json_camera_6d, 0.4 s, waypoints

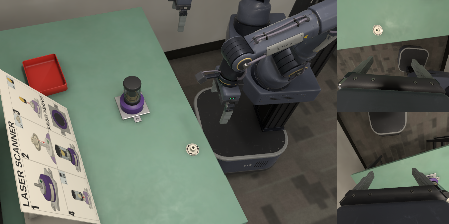R 34 -335 1236, -9 57 82, 14 82 -55, 110. L 159 -24 1093, -9 57 82, -15 -82 55, 110. Base. Camera 1014, 9 -57 -82
{"right": {"position": [0.034, -0.335, 1.236], "rotation": [0.985, -0.067, 0.157, 0.144, 0.822, -0.552], "gripper": 0.110}, "left": {"position": [0.159, -0.024, 1.093], "rotation": [-0.985, 0.069, -0.156, -0.145, -0.822, 0.551], "gripper": 0.110}, "base": [0.000, 0.000, 0.000]}

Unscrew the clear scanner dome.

{"right": {"position": [0.032, -0.333, 1.236], "rotation": [0.985, -0.068, 0.155, 0.144, 0.822, -0.551], "gripper": 0.110}, "left": {"position": [0.157, -0.022, 1.093], "rotation": [-0.985, 0.070, -0.155, -0.145, -0.822, 0.551], "gripper": 0.110}, "base": [0.073, 0.027, 0.066]}
